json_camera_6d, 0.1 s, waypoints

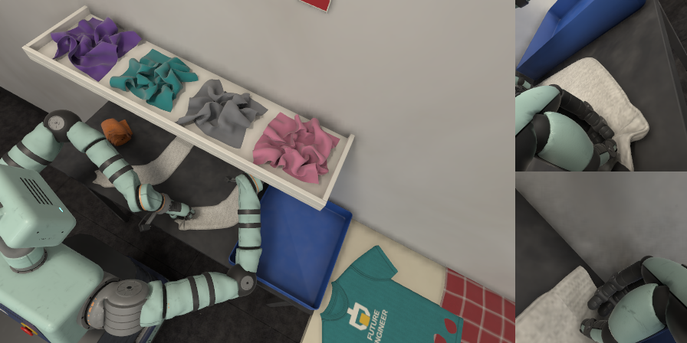R -14 36 1066, -11 45 89, 46 -77 45, 12, tips 13 29 104, 18 52 105, 4 55 105. L -262 163 970, -11 45 88, -99 5 -15, 0, tips 14 -37 100, 17 -49 103, 4 -51 103. Base. Camera 1776, 12 -45 -89
{"right": {"position": [-0.014, 0.036, 1.066], "rotation": [-0.882, -0.456, 0.115, 0.456, -0.770, 0.446], "gripper": 0.012, "thumb": [0.013, 0.029, 0.104], "index": [0.018, 0.052, 0.105], "middle": [0.004, 0.055, 0.105]}, "left": {"position": [-0.262, 0.163, 0.970], "rotation": [0.108, 0.891, -0.442, -0.988, 0.046, -0.150], "gripper": 0.000, "thumb": [0.014, -0.037, 0.100], "index": [0.017, -0.049, 0.103], "middle": [0.004, -0.051, 0.103]}, "base": [0.000, 0.000, 0.000]}

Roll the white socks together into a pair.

{"right": {"position": [-0.014, 0.039, 1.067], "rotation": [-0.882, -0.457, 0.113, 0.456, -0.769, 0.448], "gripper": 0.007, "thumb": [0.013, 0.032, 0.105], "index": [0.018, 0.049, 0.105], "middle": [0.004, 0.051, 0.105]}, "left": {"position": [-0.260, 0.162, 0.971], "rotation": [0.116, 0.892, -0.437, -0.987, 0.054, -0.153], "gripper": 0.000, "thumb": [0.014, -0.043, 0.098], "index": [0.017, -0.042, 0.101], "middle": [0.004, -0.048, 0.103]}, "base": [0.000, 0.000, 0.000]}
